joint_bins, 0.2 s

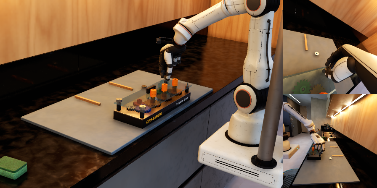R joints 18 -2 123 -39 32 39, 555 -198 116, 1 0 -100, 74 -67 1, 15, tips 20 47 176, 34 83 179, 9 84 178, -15 61 79, -31 60 72. Torso joints 526. Base. Camera -362 1471 736, 50 -79 -36, -83 -55 5

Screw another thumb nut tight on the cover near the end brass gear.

114 136 120 87 167 193 0 128 128 128 128 128 128 128 128 128 128 128 128 128 128 128 128 128 128 128
